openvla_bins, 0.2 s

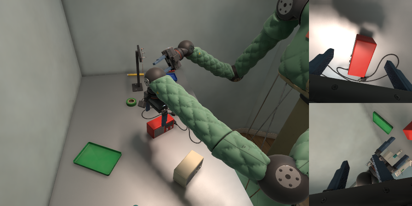R 20 -171 959, -71 58 -39, 48 81 34, 51. L 5 59 889, 0 74 68, -61 -54 59, 110. Camera 743, 0 -78 -63

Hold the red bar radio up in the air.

127 136 127 137 122 130 117 123 128 138 118 132 130 255
